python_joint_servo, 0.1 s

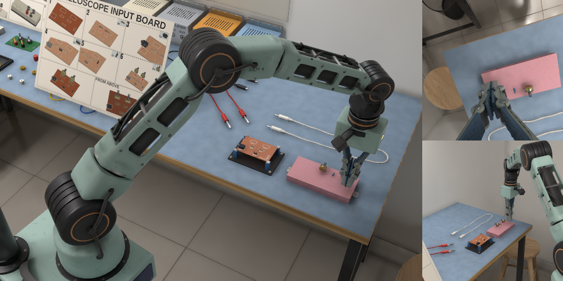R joints 24 43 -14 73 10 65 -45, 537 -325 840, 0 -1 -100, -11 99 -1, 0. Torso joints 222. Base. Camera -314 -563 1752, 58 43 -69, 60 -80 -1
arm.servo_j([0.420, 0.756, -0.250, 1.269, 0.181, 1.131, -0.791])
arm.gripper.move(0.000)
torso.move(0.222)
base.move(0.000, 0.000, 0.000)

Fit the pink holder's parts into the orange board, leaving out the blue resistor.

arm.servo_j([0.402, 0.724, -0.252, 1.282, 0.174, 1.150, -0.775])
